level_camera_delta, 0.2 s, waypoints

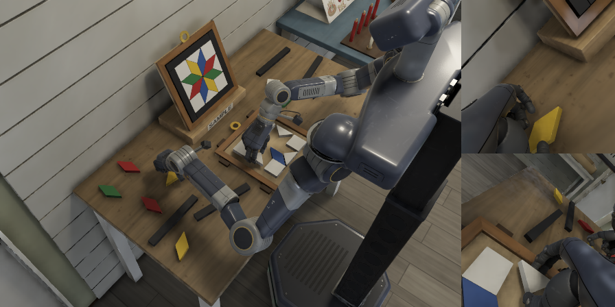R 88 1195 879, 0 100 0, -62 0 -78, 33, tips 16 22 124, 23 70 125, 6 70 125, -10 42 57, -22 41 52. L -200 1220 828, 0 100 0, 63 0 -78, 28, tips 16 -17 107, 16 -77 108, 6 -44 74, -10 -40 66, -21 -39 59. Base. Camera 1243, 0 80 60, 100 0 0

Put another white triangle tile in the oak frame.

R501501502499498500485t501508499i500497499m500497499r500500500l501499501 L500500501500501500501t500500500i500500500m500500500r500500499l500500500 B500500500
